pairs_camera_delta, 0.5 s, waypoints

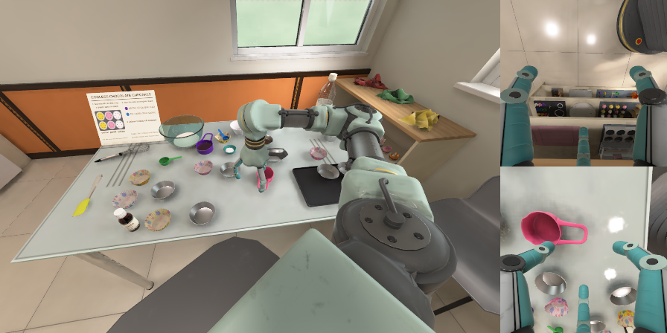R 15 39 611, 0 71 71, -60 57 -57, 98, tips 0 -57 146, 49 29 147, -49 29 147. L -506 603 -31, 0 71 70, 77 -45 45, 142, tips 0 82 147, 71 -41 147, -71 -41 147. Base. Head -40 45. Camera 547, 0 -71 -70

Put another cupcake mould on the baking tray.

R: position x=-178 y=+71 z=-75 rotation rx=+0.0 ry=-0.6 rz=-0.2 grip=+1 thumb thumb_x=+0 thumb_y=-1 thumb_z=+0 index index_x=+0 index_y=+0 index_z=+0 middle middle_x=+0 middle_y=+0 middle_z=+0 | L: position x=+0 y=+1 z=+0 | base forward=+0 left=+0 turn_left=+0.0 | head pan=+0.1 tilt=+0.0
